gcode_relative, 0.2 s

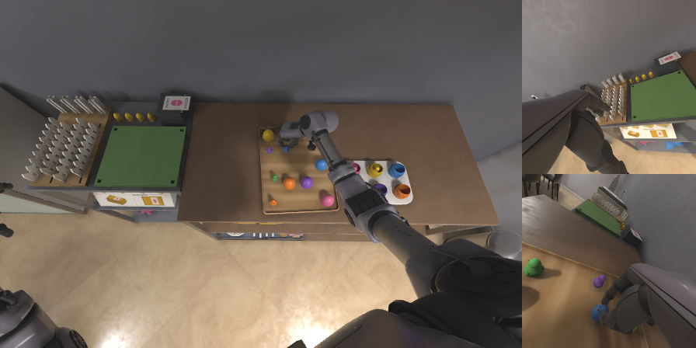R 560 -347 50, 0 1 -100, 76 65 0, 3, tips 14 34 125, 21 59 126, 5 43 69, -11 40 61, -27 38 56. L 594 426 366, 0 0 -100, -100 0 0, 96, tips 15 12 123, 26 -105 124, 5 -106 125, -16 -106 122, -40 -102 103. Camera 210 -28 850, 33 -19 -92, -49 -87 0

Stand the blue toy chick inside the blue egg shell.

T1 G91 G1 X-4.8 Y-5.9 Z30.1 A0.0 B0.0 C0.0 S0.0
